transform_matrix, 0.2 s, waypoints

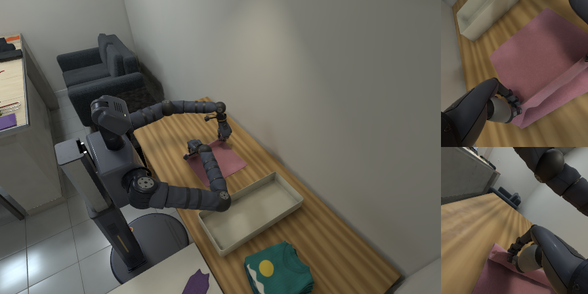R 432 103 862, 1 36 -93, 4 93 36, 0, tips 16 36 124, 22 51 126, 8 50 126, -13 48 122, -28 49 109. L 649 110 861, -3 37 -93, -6 93 37, 0, tips 16 -38 125, 22 -52 126, 8 -51 126, -13 -47 122, -28 -49 109. Base. Camera 27 -858 1896, 39 61 -69, 84 -54 0
right matrix: -0.999 0.044 0.010 0.432 0.045 0.932 0.360 0.103 0.006 0.360 -0.933 0.862; gripper: 0.000; thumb: 0.016 0.036 0.124; index: 0.022 0.051 0.126; middle: 0.008 0.050 0.126; ring: -0.013 0.048 0.122; little: -0.028 0.049 0.109
left matrix: -0.998 -0.056 -0.026 0.649 -0.062 0.926 0.372 0.110 0.003 0.373 -0.928 0.861; gripper: 0.000; thumb: 0.016 -0.038 0.125; index: 0.022 -0.052 0.126; middle: 0.008 -0.051 0.126; ring: -0.013 -0.047 0.122; little: -0.028 -0.049 0.109
base: 0.000 0.000 0.000

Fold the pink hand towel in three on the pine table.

right matrix: -0.999 0.045 0.010 0.433 0.045 0.930 0.365 0.092 0.007 0.365 -0.931 0.849; thumb: 0.020 0.074 0.104; index: 0.018 0.028 0.114; middle: 0.005 0.037 0.119
left matrix: -0.998 -0.057 -0.024 0.649 -0.061 0.924 0.377 0.099 0.001 0.378 -0.926 0.848; thumb: 0.021 -0.079 0.102; index: 0.019 -0.030 0.115; middle: 0.005 -0.041 0.120; ring: -0.013 -0.048 0.122
